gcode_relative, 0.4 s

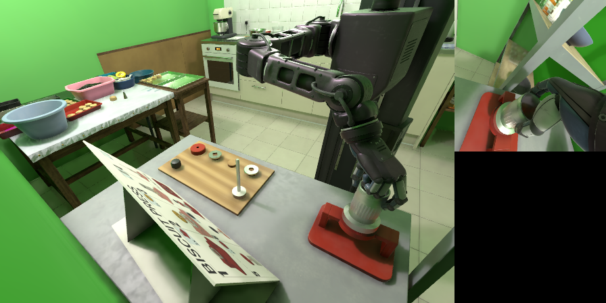R 403 205 1001, 0 0 -100, 20 98 0, 51, tips 13 7 104, 20 71 105, 6 71 105, -9 34 55, -18 33 50. Base. Camera 789 268 1327, -47 -66 -58, -78 62 -7

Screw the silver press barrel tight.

G91 G1 X0.4 Y-0.6 Z0.2 A0.1 B-0.1 C0.6 S30.8
M100 (thumb) 1.0 16.7 -1.9
M100 (index) -0.7 -6.9 -1.0
M100 (middle) -0.1 -8.8 -1.6
M100 (ring) 0.1 0.0 -2.6
M100 (little) 0.2 0.0 -2.3
